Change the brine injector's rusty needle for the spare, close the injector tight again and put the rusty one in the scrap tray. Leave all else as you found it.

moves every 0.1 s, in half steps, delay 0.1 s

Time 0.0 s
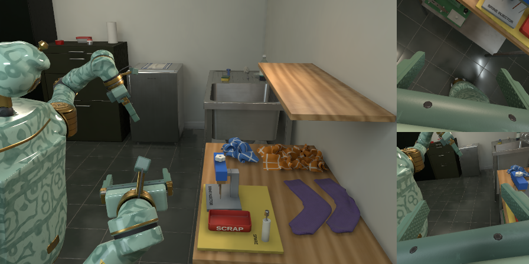C521 R467592416487507599599496514110e421636350 L443600546542590508528496404110e369581583

hold
R497494500e497492494 L497496503e466462486
R497484500e493474482 L497484503e423394458
R496470499e489452475 L496470499e430378457
R496458499e487440476 L496456496500500497500e464406476
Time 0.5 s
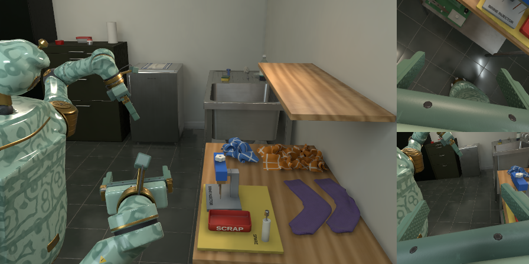C521 R466588417487507599599495514110e420631347 L442597547542590509529496404110e359565577

R499450501e489432480 L500450500e484430493
R500448503e491432486 L500448503e491436497
R499450499e493436490 L499450499e496438499
R499454499e491442494 L499454499e497444500
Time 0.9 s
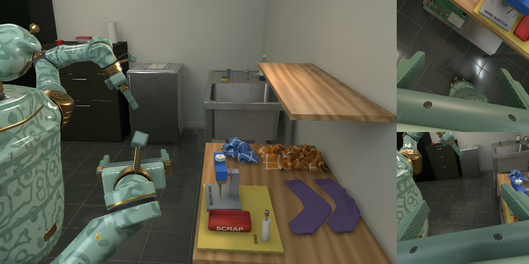C521 R466576417487507599599495514110e418617344 L442585546543590509529496404110e357551576

R500460500e490446496 L500460500e497448503
R500458500e490444496 L500458500e499448501
R500456500e493444496 L500456500e499446501
R500460500e491446497 L500458500e500448503
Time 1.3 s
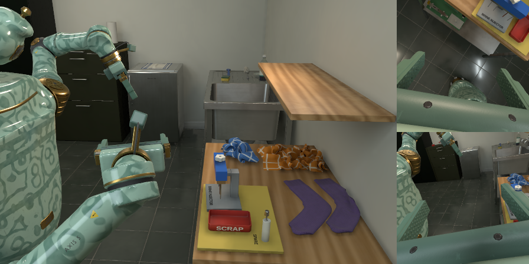C521 R466567417487507599599495514110e416605343 L442576546543590509529496404110e356539576

R500460500e491446497 L500458500e500448503
R500458500e491446497 L500458500e499446501
R500456500e494444497 L500456500e500444500
R501458499e493444496 L500456500e500444500
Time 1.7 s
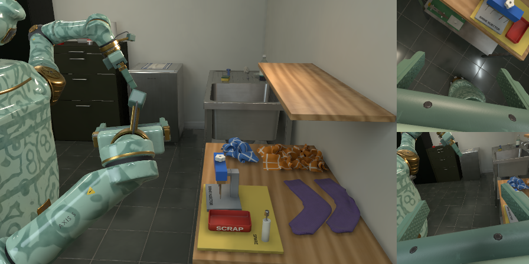C521 R466559417487507599599495514110e415594343 L443567546543590509528496404110e356528577

R501460499e493446496 L500460500e500444500
R500470500e490450496 L500470500e500448500
R500482500e493466496 L500482500e500462497
R500494500e497486497 L500492500500500500500e500482497
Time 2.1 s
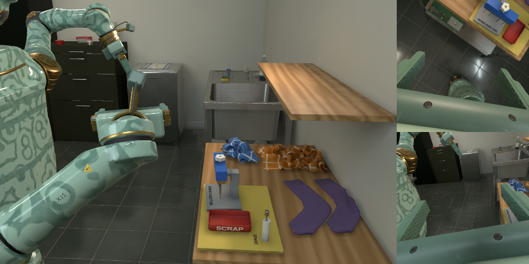C521 R466553417487507599599495514110e413584342 L443561546543590509529496404110e356518577

Re500498497 Le500496497
hold
L500498500
hold
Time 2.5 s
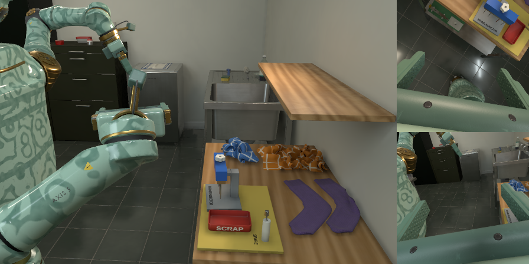C521 R467554416487507599599496514110e413583342 L443561546543590509529496404110e356517576

B501502501
B504509506
B510520514
B515532522
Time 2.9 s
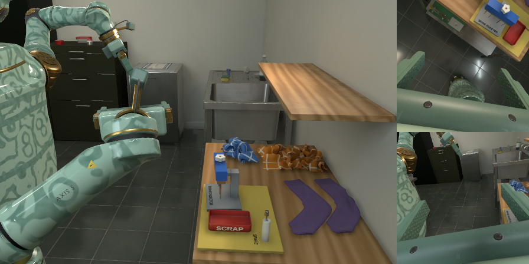C521 R469553421485506599599495515110e417583346 L443561550543590510530496405110e356517580

L504504510499500501500 B520542529
B524550534
B526556538
B527559540
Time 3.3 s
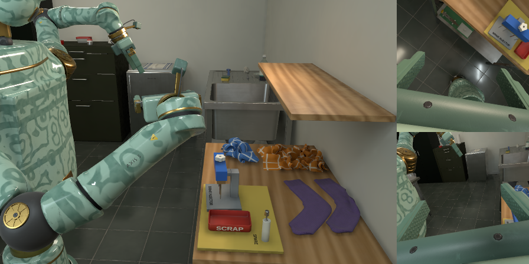C521 R484554451476507597597495525110e439583371 L446561577541590513539496408110e356517597

B527558540
B525555538
B523550534
B520543528
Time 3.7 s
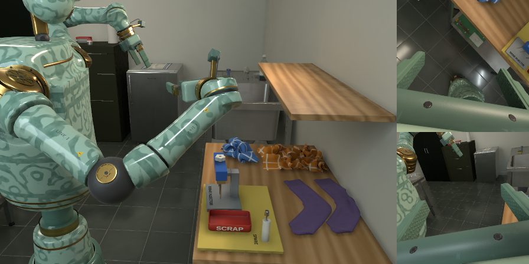C521 R497554487465507593593496536110e461583402 L445562609539590518549495413110e354517618

B515532522
B510520514
B504509506
hold
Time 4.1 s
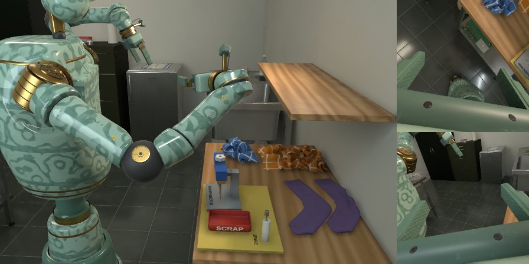C521 R501554503461507592592496540110e470583416 L444562622538590519553495415110e352517627

hold
hold
hold
R507518510489504500460 L525516494499510499460
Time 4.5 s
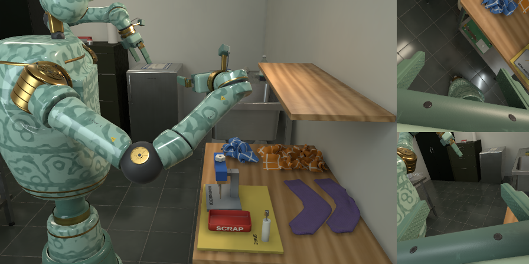C521 R501554502461507592592496539105e469583415 L444562621539590519553495415110e352517626

R510536515477508497460 L551528483500522497460
R516548521469512497460 L572540478500532494460
R519554524465514499478 L582546477500536494476
R517558525463514497500 L583548475500536494500
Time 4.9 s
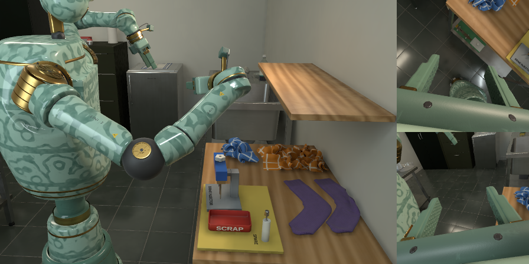C521 R504563506468526591594502533048e471580415 L457569617544589511535494406056e365521635

R517558523463514497500 L583548473501536493500
R519556521463514497500 L583548473500538492500
R517556520463514497500 L582546471500538492500
R514550520467512499500 L575542475501534493500e584628532
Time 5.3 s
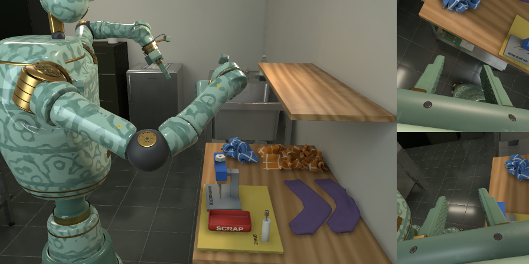C521 R508575511477550584597508522048e473575417 L474579611549587498508493401056e383534644

R513544515470510499500 L564538481500528494500e584674518
R514542514472510497500 L562536483499526496500
R514546517469512497500 L572540475500530494500
R514552517466514497500 L579546471501536493500
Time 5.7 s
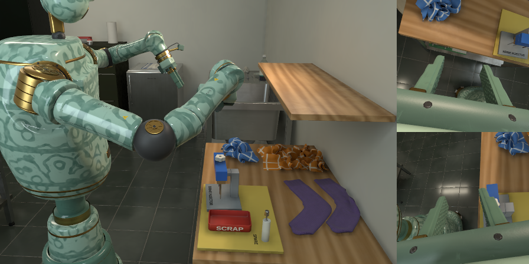C521 R511585515484567572599511512048e477571421 L489588607550586487487493401056e400565645

R517554517463514497500 L580548470501538493500
R517554520463514497500 L580548473501536493500
R516554518463512497500 L579546474501536493500
R514554517463512497500 L580546475500536492500
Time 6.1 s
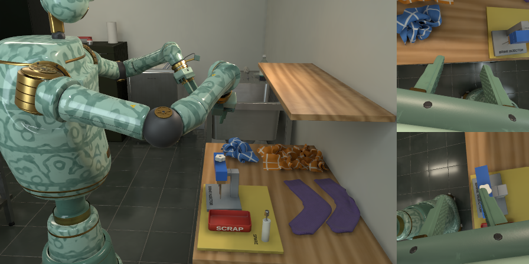C521 R514597519491584553599511500048e481566430 L506598601548584474460494408056e415577638

R517552517463514497500 L579548474499536493500
R517552517463514497500 L579548474500536494500
R516550515463514497500 L578548475501536493500
R516550515462514496500 L578546475500536492500
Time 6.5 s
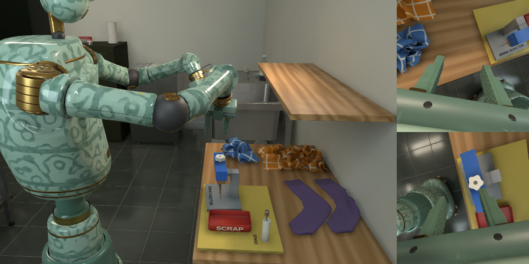C521 R518608522496595530599508487048e483562444 L523608596543582461437496422056e430582629

R514550517463514497500 L576546477500536492500
R514548517466512497500 L573544480501534493500
R511538514470510496500 L564538484501528493500
R507528510477520497500 L547526487500520494500
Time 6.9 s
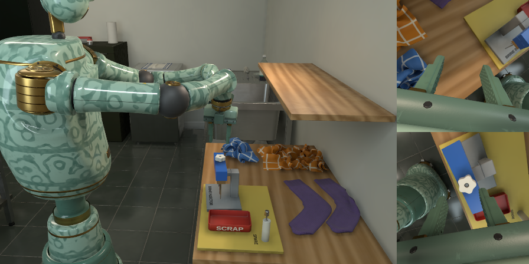C521 R521619526499600505597502477048e483559462 L538618591535580451420499440056e446580616

R501512504489556500500 L523512494500510497500
R500502500497590500500e496516510
R499498499499604499500 L500498503501500499500
R497500500499606499500
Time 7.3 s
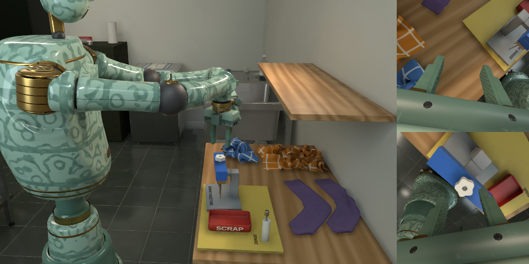C521 R522620526500600500564500423048e481561466 L541619590534579449417500445056e450578613

R499500501500606500500 L499500501
R500500500501608499500
R500498500500608500500
R499498499500606500500
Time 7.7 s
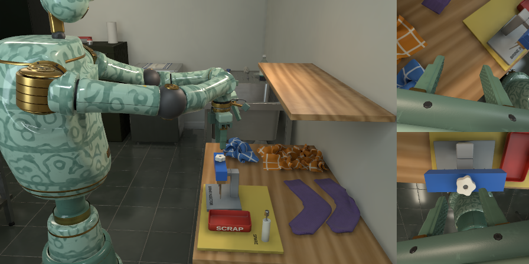C521 R522620526500600500500500400048e481564466 L541620590534579449417500444056e450579613

R497500500500606500500
R500500500499606499500e500500500
R500498500499608499500
R499498499500594500500
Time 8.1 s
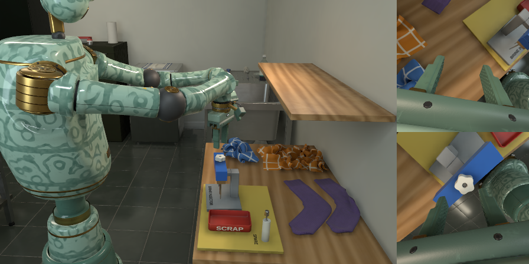C521 R522620526500600500430500428048e481565466 L541620590534579449417500444056e450579613

R497498500500556500500
hold
hold
hold
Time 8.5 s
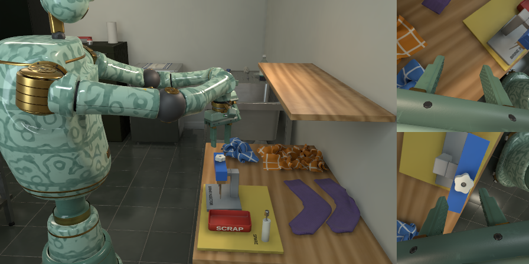C521 R522620526500600500415500448048e481566466 L541620590534579449417500444056e450579613

hold
hold
R499498499 L499498499
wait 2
R499520496500494500500
R499540493500490500500
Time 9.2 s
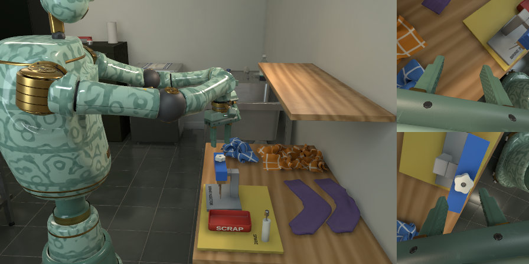C521 R522621526500600500416500446048e480566466 L541619590534579449417500444056e450579613

R499548493500492500500
R500544497500494500500e496514501 L499498499
R499540499e496510504
R500534500
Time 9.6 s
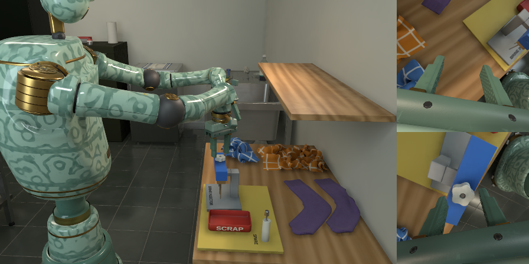C521 R522632525500600500418500442048e480570467 L541619590534579449417500444056e450579613

R499522501
hold
R499500499
R499500499500500500460
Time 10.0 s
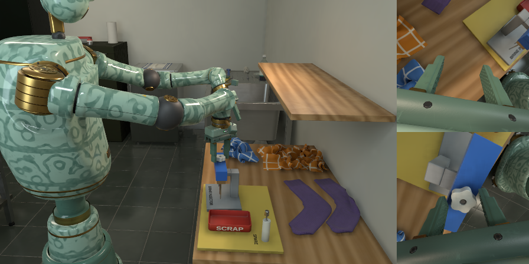C521 R522634525500600500418500442047e479571467 L541619590534579449417500444056e450579613

R499500499500500500460
R500500500501500499466
hold
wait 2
R500500500500454500500
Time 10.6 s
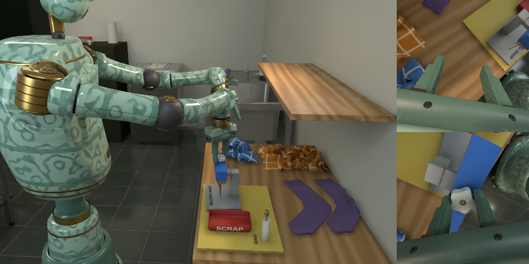C521 R522634525500600500420500440033e479572467 L541619590534579449417500444056e450579613

R500500500500408500500
R500500500501386501500
R500500500501384501500
R500500500501384501500
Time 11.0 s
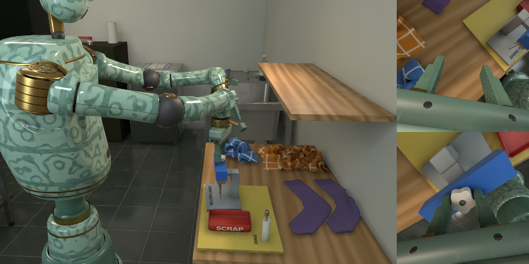C521 R522634525500600500489500401033e480569467 L541619590534579449417500444056e450579613

R500500500501386501500
R500500500501386501500
R500500500501384501500
R500500500501384501500
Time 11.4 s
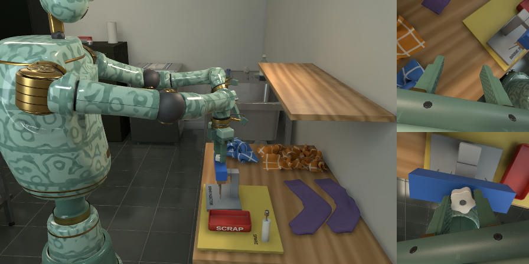C521 R522634525500600500558500419033e480566467 L541619590534579449417500444056e450579613

R499500501501386501500
R499500501500386503500
R499500501500384503500
R499500501499384501500e499498504
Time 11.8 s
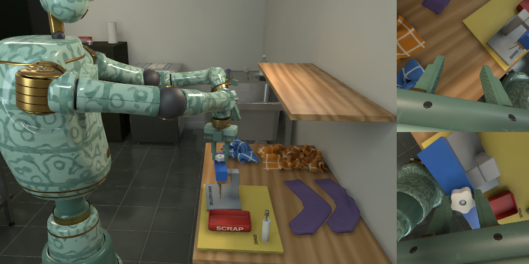C521 R522634525501600500599500489033e481563467 L541619590534579449417500444056e450579613

R499500501499384501500
R499500501500384503500
R499500501499386501500
R496500501499386501500
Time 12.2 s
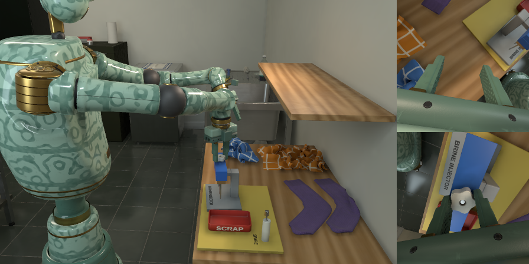C521 R522634525501600500575499566033e481562467 L541619590534579449417500444056e450579613

R496500501499384501500
R496500501499384501500
R497500500499392501500
R497500500499428501500
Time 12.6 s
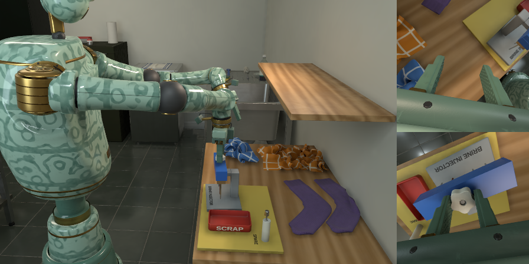C521 R522634525501600501503499600033e481560468 L541619590534579449417500444056e450579613

R497500500499464501500
R497500500499482501500
R496500499499494501515
R496500499499538501500
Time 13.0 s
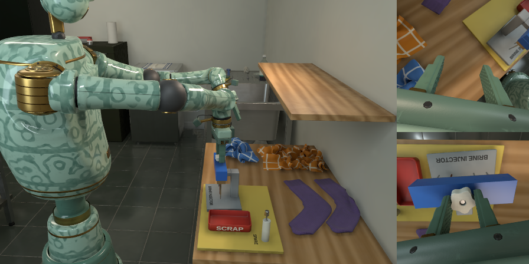C521 R522634525500600501484499599036e481560468 L541619590534579449417500444056e450579613

R497500500499586501500
R500498500499612499500
R499498499499616499500
R499498499500614500500e500514497
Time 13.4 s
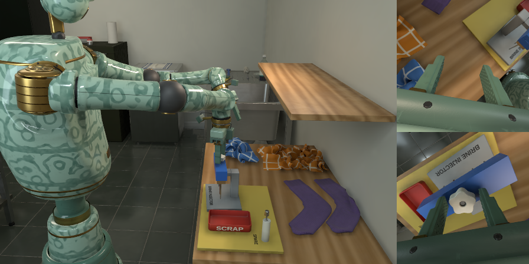C521 R522634525500600500553500585048e481561468 L541619590534579449417500444056e450579613

R500500500500614500500
R500500500500616500500
R499498501500616500500
R499498499500614500500
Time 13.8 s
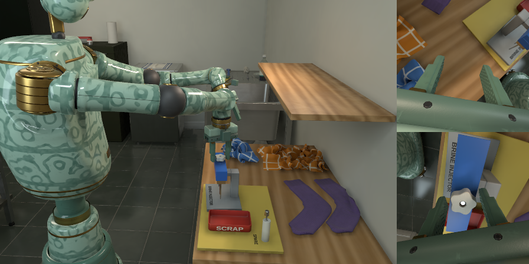C521 R522634525499600500600501507048e481563468 L541619590534579449417500444056e450579613

R499500499499614499500
R499500499499614499500
R499500501500616497500
R500498500501616499500
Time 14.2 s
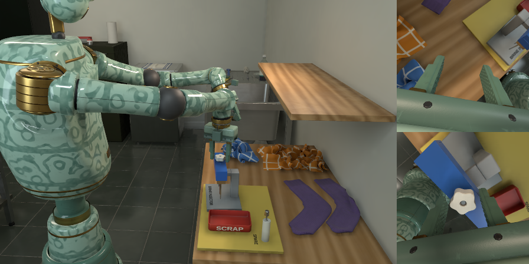C521 R522634525500600500572500431048e480565467 L541619590534579449417500444056e450579613

R499498499500614500500e497516497
R499500499500614500500
R499500501500614500500
R499498501500616500500
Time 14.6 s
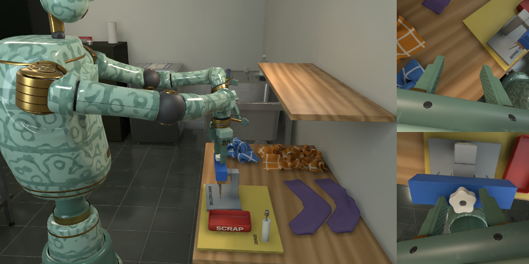C521 R522634525500600500507500400048e480568467 L541619590534579449417500444056e450579613

R499498501499616499500
R499500499499614499500
R499500499500614500500
R499500499500614500500
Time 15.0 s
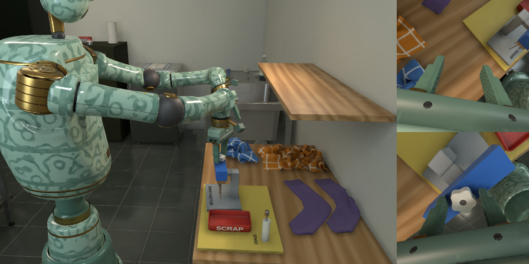C521 R522634525500600500424500435048e479570467 L541619590534579449417500444056e450579613

R500498500500614500500
R499498501500616500500
R500500500500616500500
R499500499500616500500e501500499
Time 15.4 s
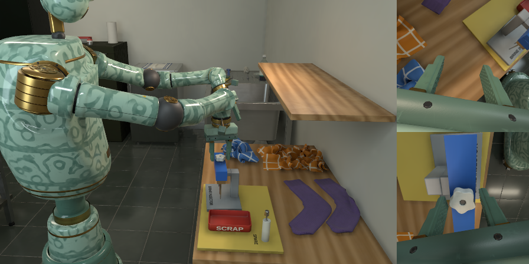C521 R522634525500600500401500514048e479572467 L541619590534579449417500444056e450579613

R499498499500610500500
R499498499500592500500
R499498501500568500460
R499500501500540500460
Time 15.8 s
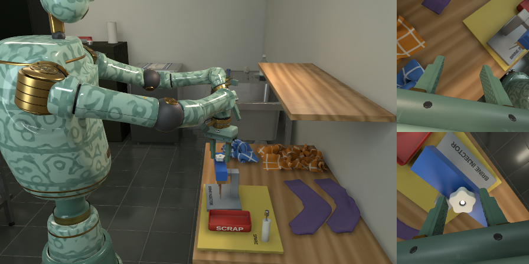C521 R522634525500600500426500568034e479573467 L541619590534579449417500444056e450579613

R497498500500518500466
R497498500500506500500
hold
hold
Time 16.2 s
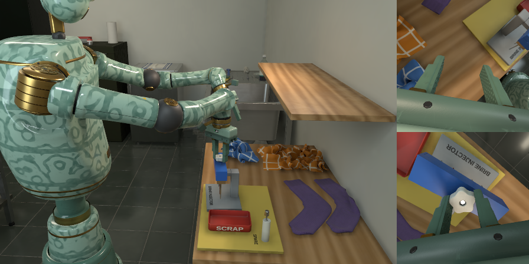C521 R522634525500600500430500571034e479573467 L541619590534579449417500444056e450579613

R497498500500454500500
R497498500500406500500
R497498500500386500500
R497498500500384500500
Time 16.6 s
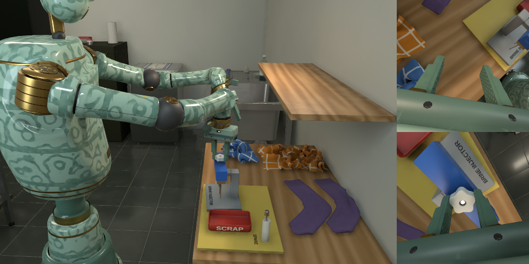C521 R522634525500600500404500526034e479571467 L541619590534579449417500444056e450579613

R497498500500384500500
R497500500500384500500
R499500499500384500500
R499500499500384500500
